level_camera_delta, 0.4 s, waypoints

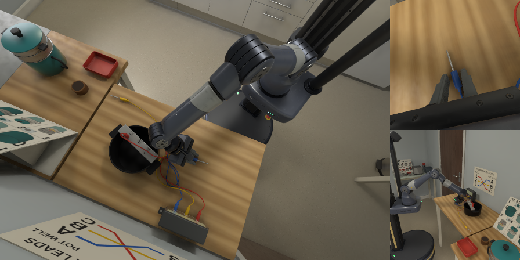R 49 734 101, 55 81 -22, -37 0 -93, 26. Base. Camera 751, 7 95 29, 100 -7 0

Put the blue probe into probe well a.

R495501502500500500474 B500500500
